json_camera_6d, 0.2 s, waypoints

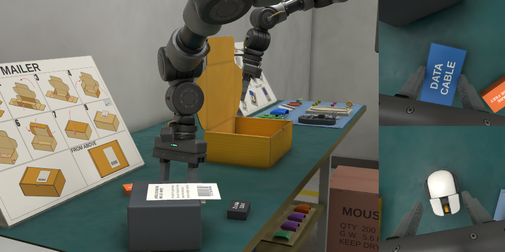R 192 -112 1763, -25 94 22, 7 -21 98, 70. L -29 147 1051, -8 100 5, -84 -10 53, 56. Base. Camera 379, -1 -98 -20
{"right": {"position": [0.192, -0.112, 1.763], "rotation": [-0.966, -0.257, 0.017, 0.072, -0.205, 0.976], "gripper": 0.070}, "left": {"position": [-0.029, 0.147, 1.051], "rotation": [-0.531, 0.002, -0.847, -0.843, -0.098, 0.528], "gripper": 0.056}, "base": [0.000, 0.000, 0.000]}

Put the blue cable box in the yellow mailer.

{"right": {"position": [0.192, -0.112, 1.764], "rotation": [-0.966, -0.258, 0.018, 0.074, -0.206, 0.976], "gripper": 0.070}, "left": {"position": [-0.029, 0.147, 1.051], "rotation": [-0.531, 0.002, -0.848, -0.844, -0.100, 0.528], "gripper": 0.053}, "base": [0.000, 0.000, 0.000]}
